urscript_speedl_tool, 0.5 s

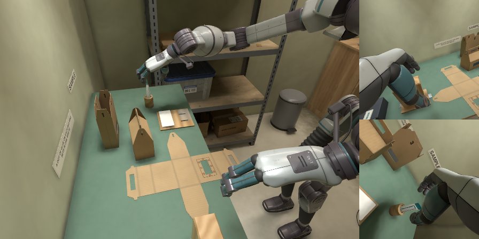R -131 509 959, -26 88 40, -93 -11 -36, 71, tips 22 12 153, 30 103 155, 6 104 154. L 157 416 296, -27 92 28, 95 21 24, 90, tips 21 -3 153, 30 -113 155, 6 -113 154. Base. Camera 697, 0 62 78, 100 0 0

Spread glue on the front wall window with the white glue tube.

speedl(in_tool([-0.001, 0.005, 0.028, 0.00, 0.00, 0.00]), a=5) # right
rq_move(131) # right
set_thumb([-0.001, 0.011, 0.000]) # right
set_index([0.000, -0.009, 0.000]) # right
set_middle([0.000, -0.009, 0.000]) # right
speedl(in_tool([0.000, 0.000, 0.000, 0.00, 0.00, 0.00]), a=5) # left
rq_move(63) # left
set_thumb([0.000, 0.000, 0.000]) # left
set_index([0.000, 0.000, 0.000]) # left
set_middle([0.000, 0.000, 0.000]) # left
set_base([0.000, 0.000, 0.000])
